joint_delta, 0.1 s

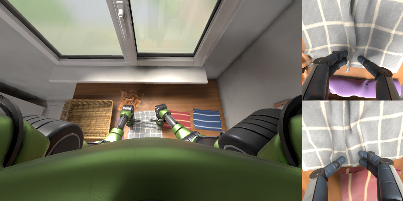R joints -30 -5 66 19 -96 27, 265 -72 19, 2 0 -100, 100 0 2, 31, tips 0 -26 145, 12 22 146, -12 22 146. L joints -12 -10 71 7 -100 10, 261 170 18, 2 0 -100, -100 1 -2, 23, tips 0 21 146, 12 -19 146, -12 -20 146. Torso joints 824. Base. Head 0 69. Camera 87 0 1054, 36 0 -93, 0 -100 0

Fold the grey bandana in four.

R497492519502491505509t500496500i500504500m500504500 L500500498500503500499t500499500i500500500m500499501 B500500500
